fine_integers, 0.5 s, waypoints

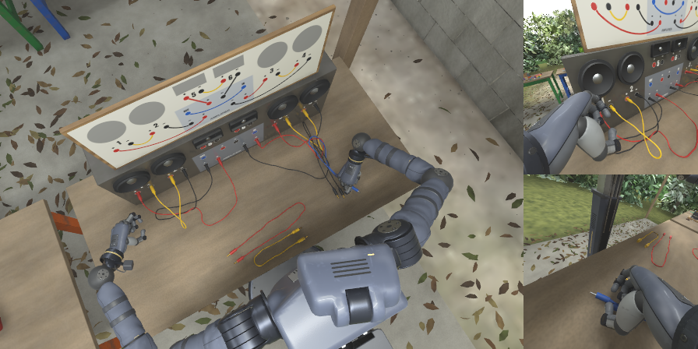R 298 -383 13, -31 -15 -94, -43 90 0, 11, tips 17 29 106, 17 66 108, 6 43 74, -10 40 66, -22 39 59. L 506 418 205, 15 -57 -81, -93 20 -31, 12, tips 17 -28 106, 17 -66 108, 7 -44 74, -10 -40 66, -21 -39 60. Base. Camera 171 118 1355, 25 -13 -96, -47 -88 0
29827,-38336,1325,6177,-27242,1056,1079,1720,2860,10616,1741,6568,10755,636,4310,7444,-1011,4031,6616,-2156,3923,5949,50634,41779,20492,16558,-22400,8449,1166,1701,-2816,10626,1730,-6576,10821,663,-4389,7406,-996,-4026,6593,-2147,-3917,5973,0,0,0

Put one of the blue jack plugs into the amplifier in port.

28996,-38607,-484,6224,-27484,1036,1103,1720,2854,10617,1738,6542,10721,634,4316,7461,-1018,4038,6594,-2135,3921,5956,50647,41784,20484,16561,-22399,8449,1148,1736,-2789,10675,1708,-6556,10819,662,-4396,7423,-1001,-4026,6557,-2085,-3901,5934,1,0,2
